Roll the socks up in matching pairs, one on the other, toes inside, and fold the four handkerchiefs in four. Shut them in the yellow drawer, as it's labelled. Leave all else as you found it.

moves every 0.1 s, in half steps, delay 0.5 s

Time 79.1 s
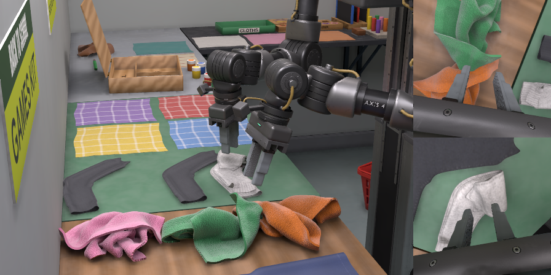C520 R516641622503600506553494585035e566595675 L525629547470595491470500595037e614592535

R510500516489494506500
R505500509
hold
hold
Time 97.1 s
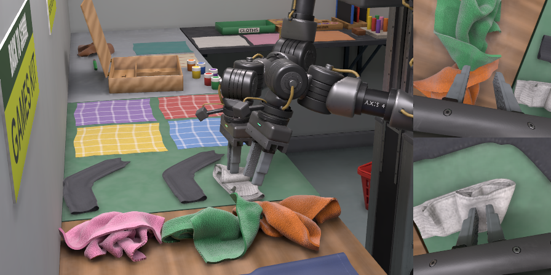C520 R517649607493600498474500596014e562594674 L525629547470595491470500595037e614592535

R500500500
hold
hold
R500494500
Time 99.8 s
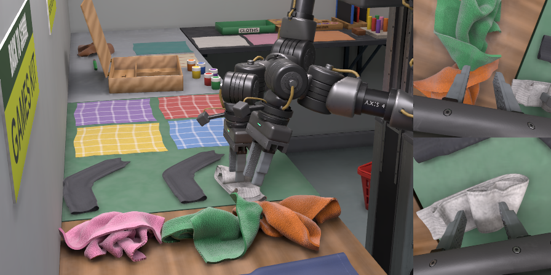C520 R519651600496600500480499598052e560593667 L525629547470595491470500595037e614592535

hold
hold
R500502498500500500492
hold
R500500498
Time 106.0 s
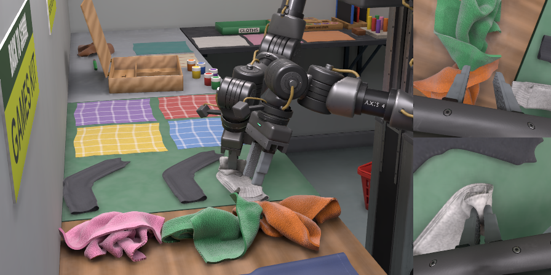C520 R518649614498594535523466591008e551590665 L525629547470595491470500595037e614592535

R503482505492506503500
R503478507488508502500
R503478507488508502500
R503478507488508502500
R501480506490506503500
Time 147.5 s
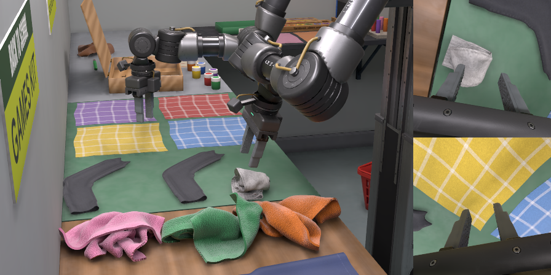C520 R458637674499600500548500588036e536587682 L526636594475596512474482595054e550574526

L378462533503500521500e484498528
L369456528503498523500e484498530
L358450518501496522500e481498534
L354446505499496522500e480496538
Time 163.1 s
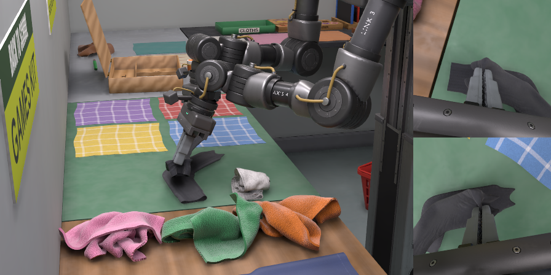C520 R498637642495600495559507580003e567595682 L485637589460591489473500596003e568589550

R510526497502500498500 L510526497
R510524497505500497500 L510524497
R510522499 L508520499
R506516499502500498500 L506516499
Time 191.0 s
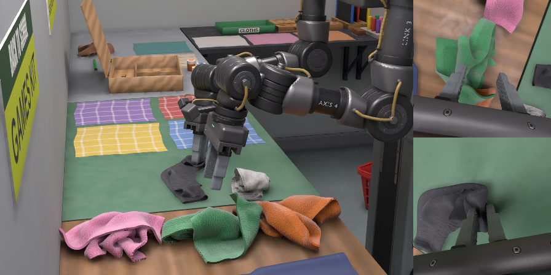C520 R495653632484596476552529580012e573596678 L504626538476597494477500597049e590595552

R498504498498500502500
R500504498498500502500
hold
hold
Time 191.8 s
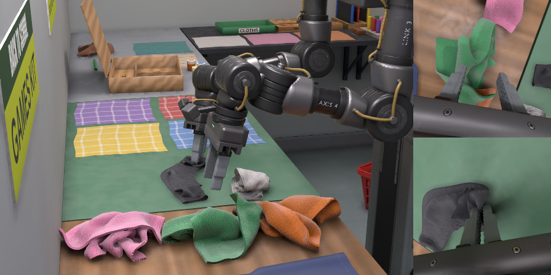C520 R495653632482594472551534579007e575596676 L504626538476597494477500597049e590595552

hold
R500502500502500498500
R499498496507500497500
R499492496511500495500
R497488493513500494495
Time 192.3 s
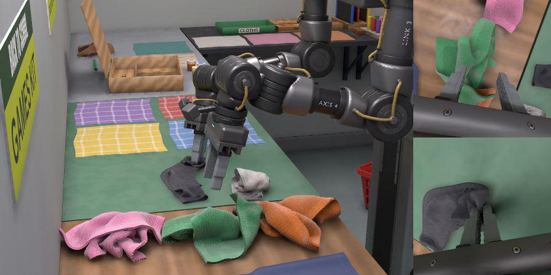C520 R495653632481594471551534579007e575596677 L504626538476597494477500597049e590595552

R495486493513500494500
R495484491515500494500
R497484492515500494500
R495484491515500494500
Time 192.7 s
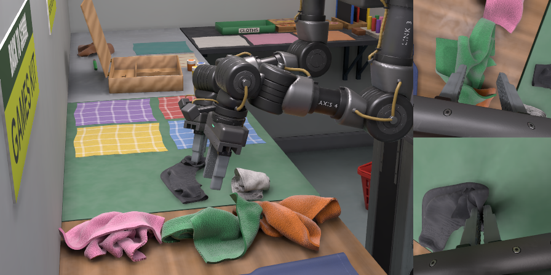C520 R495653631482595473552532579007e572596679 L504626538476597494477500597049e590595551

R495484491513500494500
R493482491513500494500
R494482489515500492500
R492480487515500492500
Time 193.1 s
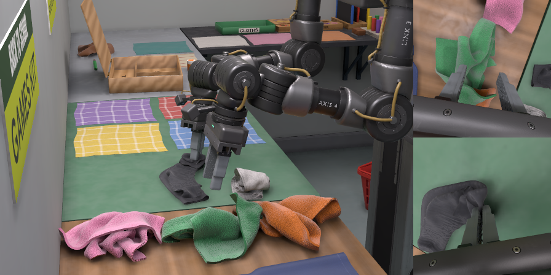C520 R494650630486597482553523582004e567595679 L504626538476597494477500597049e590595551

R492480487515502492500
R494482487515500492500
R492484487517500492500
R492488487517500492500
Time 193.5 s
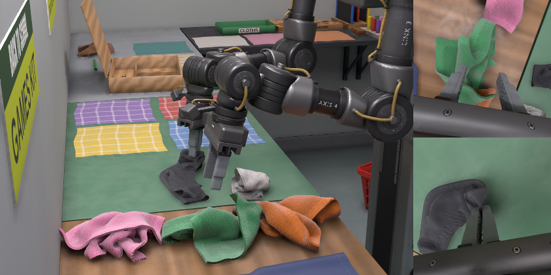C520 R493647628490599492553512584004e561595676 L504626538476597494477500597049e590595551

R492490487515500492500
R492496487515500492500
R492498485517500492500
R492502487517500492500
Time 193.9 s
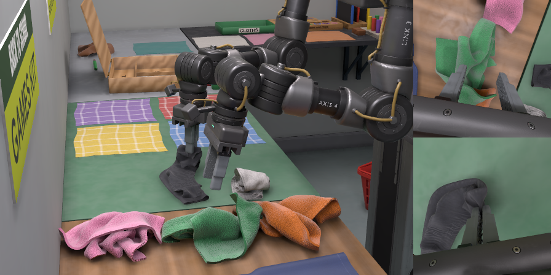C520 R492643626495600503554500584004e554592672 L504626538476597494477500597049e590595551

R492504485517498492500
R492508487515498492500
R494508489513500494500
R495510491511500495500
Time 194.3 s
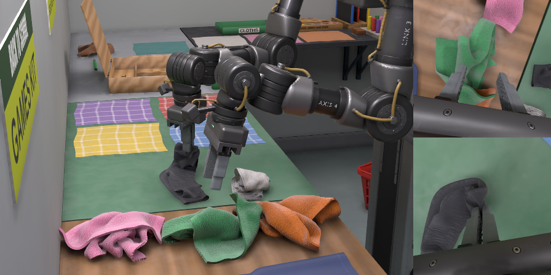C520 R490641623501599514554488583004e546589667 L504626538476597494477500597049e590595551

R497512492508500497500
R499516496507500497500
R499520496505500497500
R499520496505500497500
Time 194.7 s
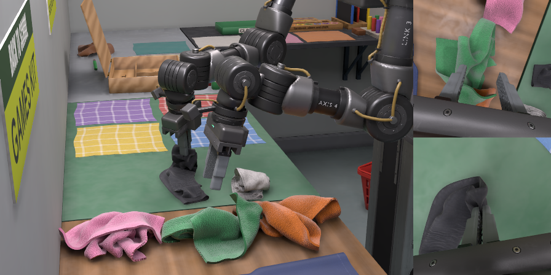C520 R488642620506596526552475582004e538585661 L504626538476597494477500597049e590595551

R499520496505500497500
R498518498
R498514500502500498500
R500508500
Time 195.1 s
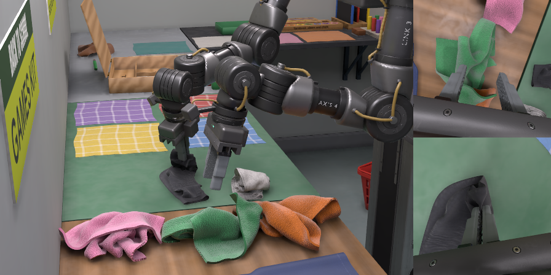C520 R487645618508594533551468580004e534581657 L504626538476597494477500597049e590595551

hold
hold
hold
hold
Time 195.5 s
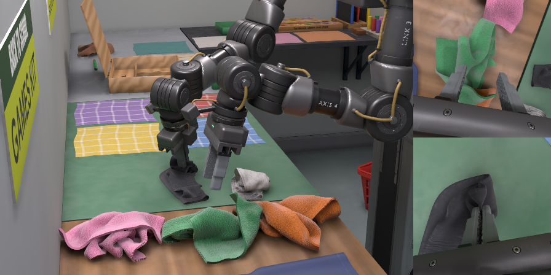C520 R487649618510593535551465579004e531578654 L504626538476597494477500597049e590595551

Re492494499
R500500500500500500510
R500500500500500500505
R500500498500500500510
R498500498
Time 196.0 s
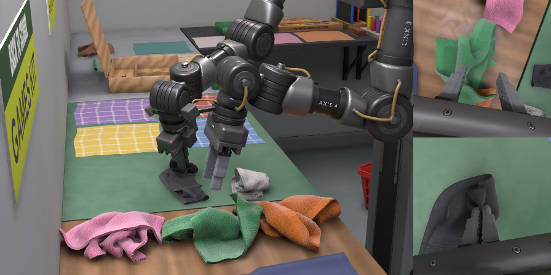C520 R487650618511593536550464578004e530578653 L504626538476597494477500597049e590595551

R497500495500500500512
hold
R499500496
hold
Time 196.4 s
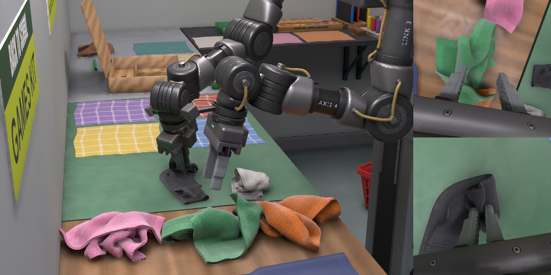C520 R487650618511593536550464578012e529577653 L504626538476597494477500597049e590595552

R500498498500500500503
R500494500498500500500
R498490498496500501500
R499484496493500505500
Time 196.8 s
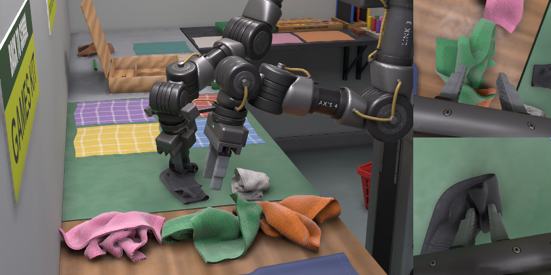C520 R486650617511593536551464578020e528576652 L504626538476597494477500597049e590595552

R499478496491500507500
R498482500
R500492502498500502503
R498496500500500500505
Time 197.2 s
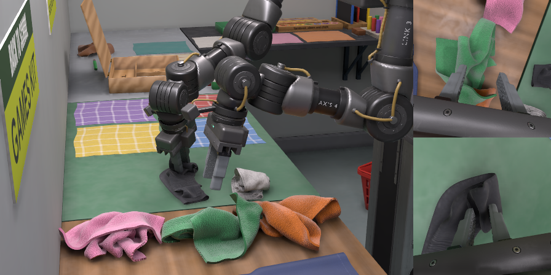C520 R486649616511593535551465579023e529576652 L504626538476597494477500597049e590595552

R498490498495500503500
R497480495489500506500
R498478498487500508500
R500482498484500510505
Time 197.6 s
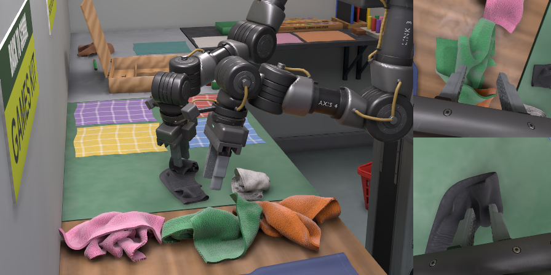C520 R486646616507595531552470580023e532579655 L504626538476597494477500597049e590595552

R502490502484500510500
R501496504482500512504
R505500507480500513500
R508500511478500515503
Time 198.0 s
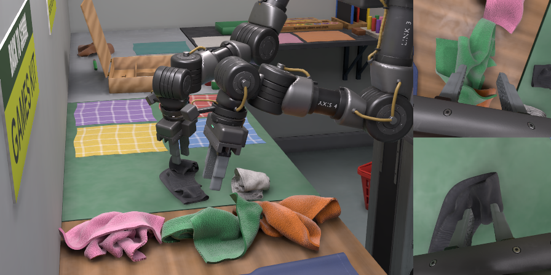C520 R485643615505596526552476582028e534581657 L504626538476597494477500597049e590595552

R510500516478500515500
R510500516478500515503
R510500516480500513500
R508500513480500511503
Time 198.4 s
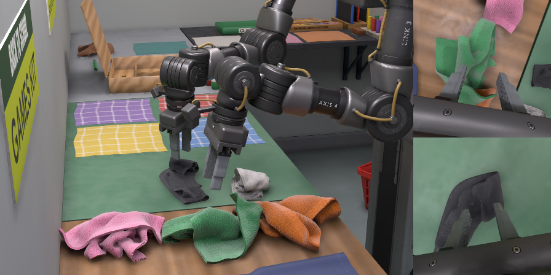C520 R486641616497599514554490584037e539585662 L504626538476597494477500597049e590595552

R506500511484500510500
R505500509491500507500
R503500505495500503500
hold
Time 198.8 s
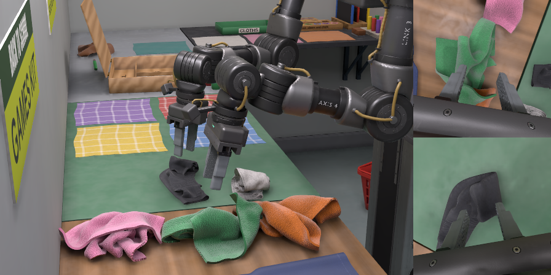C520 R488641619487599498554509584043e549591671 L504626538476597494477500597049e590595552

R500500500
hold
hold
R500502502495500503500
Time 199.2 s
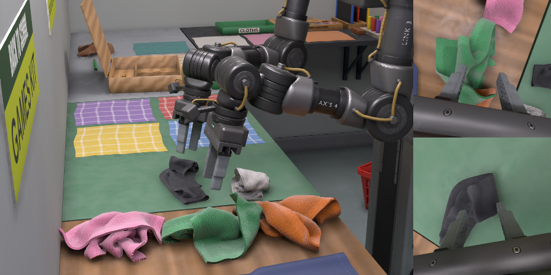C520 R489641621481598489553520583046e555593677 L504626538476597494477500597049e590595552

R501504504489500505503e524506514
R503506508483500508500
R503508510478500511500
R500512512476500513500e547508525
R500514512476500513504e548506521
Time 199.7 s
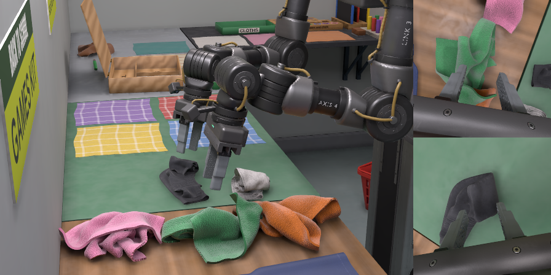C520 R489641621481597489553520582046e556594677 L504626538476597494477500597049e590595552

R501514510480498509500
R501516506487498508500
R500518500
R500520500
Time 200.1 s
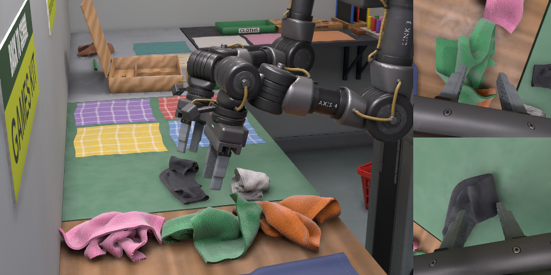C520 R489643622475594476551534579046e565595682 L504626538476597494477500597049e590595552

R498520498
R496520497
R497518495
R499514496500500500493
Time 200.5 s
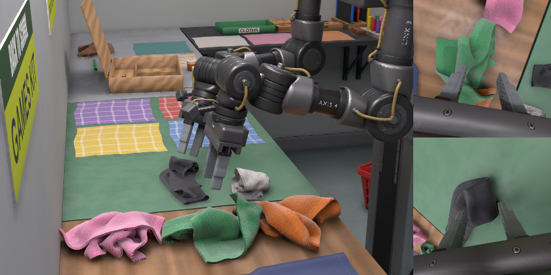C520 R489645624470589465548546575050e570596684 L504626538476597494477500597049e590595552

R499510496
R498508498500500500488
hold
R498504498500500500494
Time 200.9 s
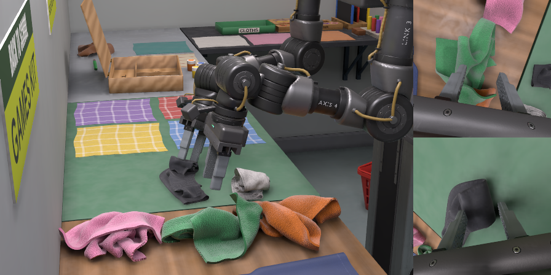C520 R489649623469588465548546575050e569596686 L504626538476597494477500597049e590595552

R498506498
R498504498498500500494
hold
R498502498500500500496
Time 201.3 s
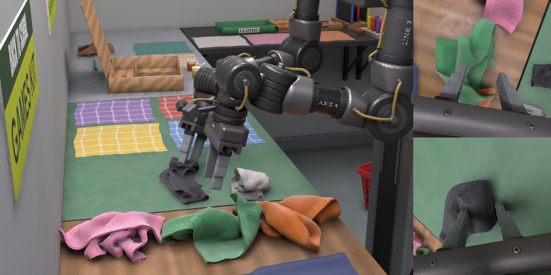C520 R489652623469588465548546575038e568596686 L504626538476597494477500597049e590595552

R497502495
R497500495500500502496
R497502493
R497502495500500500495
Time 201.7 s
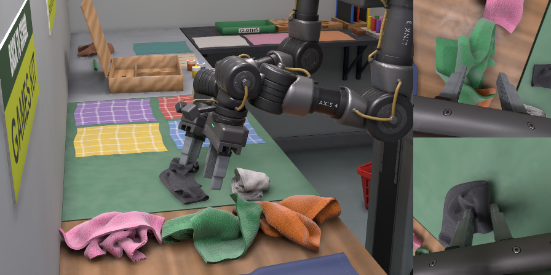C520 R488652623469588465548546575026e568596686 L504626538476597494477500597049e590595552

R497500495
R497500495500500500494
hold
R498500498
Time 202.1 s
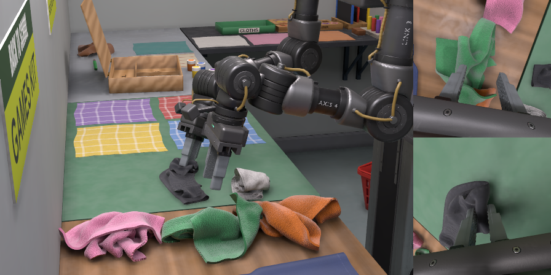C520 R488652622469588465548547574018e567596686 L504626538476597494477500597049e590595552

hold
hold
hold
hold
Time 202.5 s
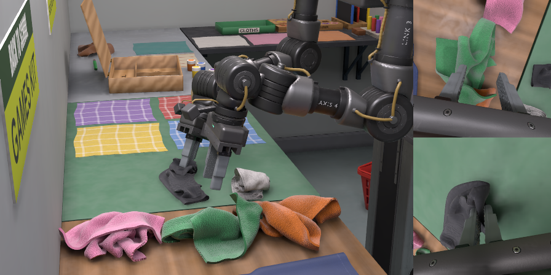C520 R487653621469588464548547574008e566596685 L504626538476597494477500597049e590595552

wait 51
R498498500504500499500
R498496498509500495500
R499492496515498494500
R499490496520498491500
R497486495524498489500
R497486493526498490500
R497484493526496490500
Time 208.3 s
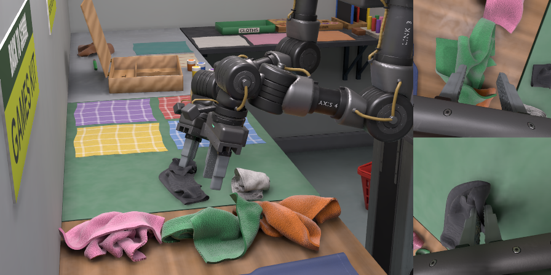C520 R487652621470589467548544576008e565595684 L504626538476597494477500597049e590595552

R497484493526496490500
R497482492521494493500
R495482491519490495500
R495482491517488494500
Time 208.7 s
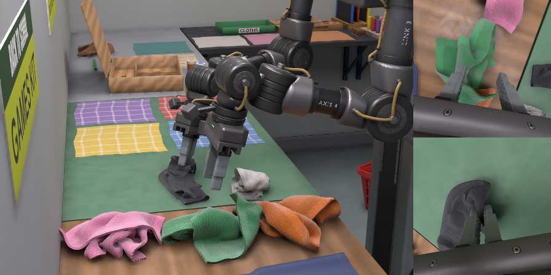C520 R487650620476595479549531581008e560595682 L504626538476597494477500597049e590595552

R495478491517488496500
R495478489515488496500
R496478487515488496500
R496480487515488496500
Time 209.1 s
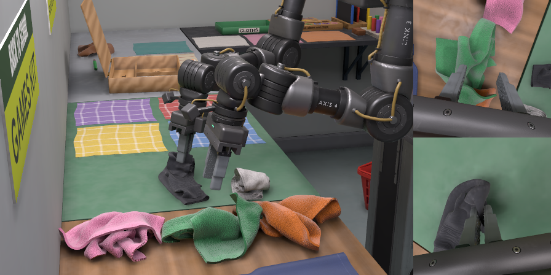C520 R486646618482598495547513588008e550592676 L504626538476597494477500597049e590595551

R495484489517488496500
R498488488515488496500
R500492486515488496500
R502496488513488496500
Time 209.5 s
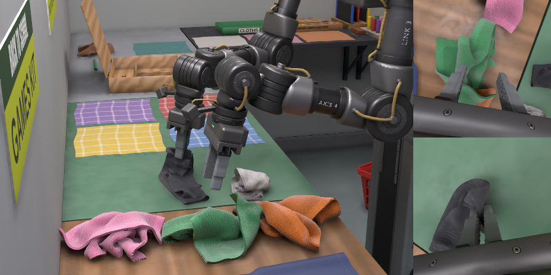C520 R485642616485599503540503592008e546590673 L504626538476597494477500597049e590595551

R502500486512486498500
R502504484510486497500
R503506482510486497500
R503506482510486497500
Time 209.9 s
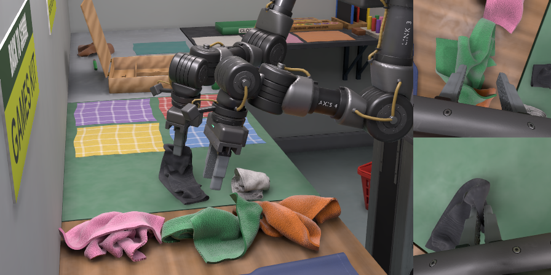C520 R484639613487598514531491595008e539586666 L504626538476597494477500597049e590595552

R505508482510486497500
R505508482510486497500
R504510484508488497500
R501510490508490499500
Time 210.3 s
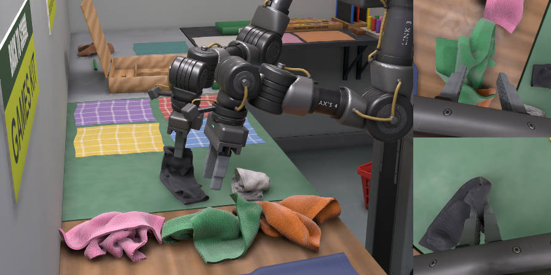C520 R485640610487597520523484596008e537584663 L504626538476597494477500597049e590595552

R501510494506490499500
R500510498506492499500
R500512500506496499500
R500514502506498499500
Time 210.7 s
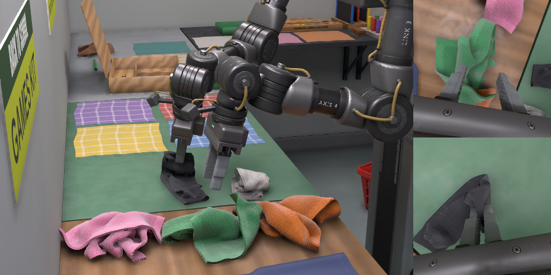C520 R485642607486596526513476596008e534582658 L504626538476597494477500597049e590595552

R500514502506496499500
R500512502506496501500
R500512502506498501500
R500510502
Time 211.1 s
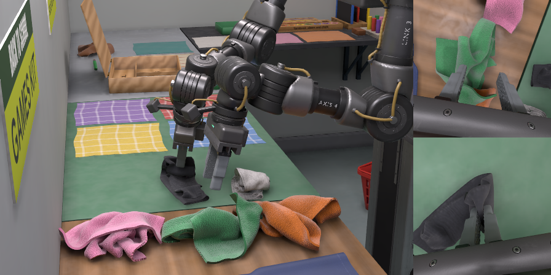C520 R486644606485594530507471595008e532579655 L504626538476597494477500597049e590595551

R502506502502498498500
hold
R500502500500500500500
hold
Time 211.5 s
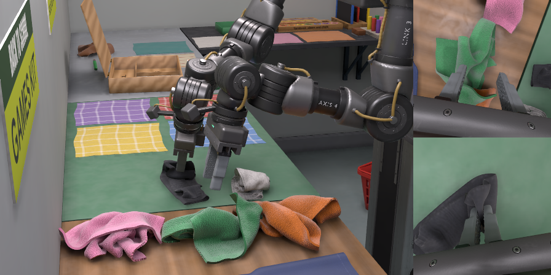C520 R485646606484593534505467594008e531578653 L504626538476597494477500597049e590595552

R500500500
hold
hold
hold
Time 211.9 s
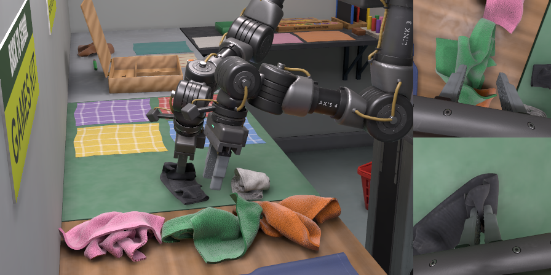C520 R486648606485592535504465594008e530577652 L504626538476597494477500597049e590595552

hold
R502498498500498500500
R503496496498496502500
R503494492497496504500
R503494490497494504500
R506492489495494503500
R506494489495494503500
R504498488496494501500
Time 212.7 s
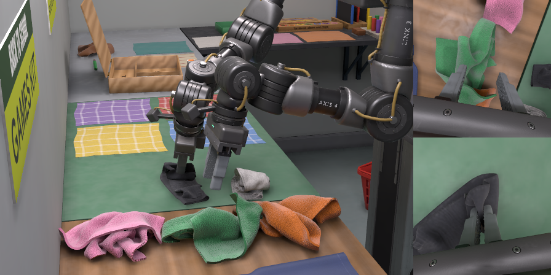C520 R486648606485593535504466594008e530577652 L504626538476597494477500597049e590595552

R501502490498494502500
R501504490498494500500
R502504488498496500500
R502504488496496499500
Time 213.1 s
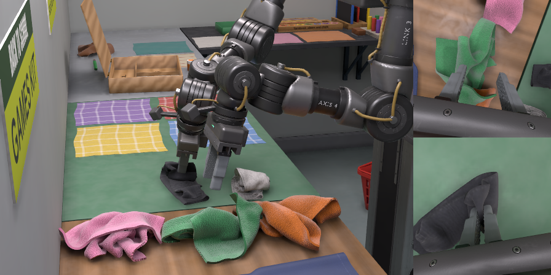C520 R487646604481593531502469595008e531579654 L504626538476597494477500597049e590595552

R503504490496496499500
R503504494
R501502494
hold
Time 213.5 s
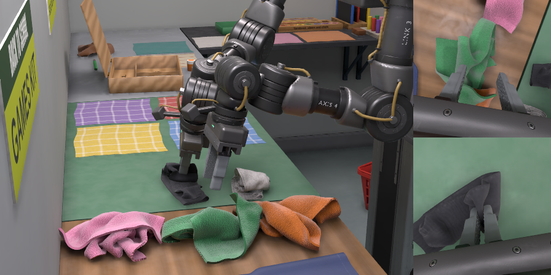C520 R487647602479593529498470595008e531578654 L504626538476597494477500597049e590595552

R500500498500498500500
hold
hold
hold
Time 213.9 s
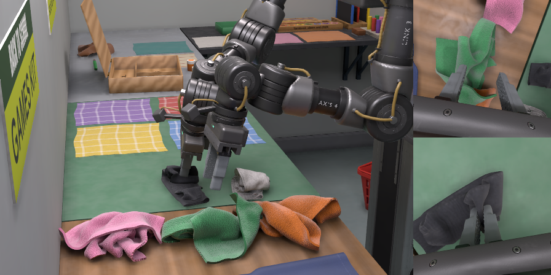C520 R488647600479594527496472596008e531578654 L504626538476597494477500597049e590595552

hold
hold
hold
hold
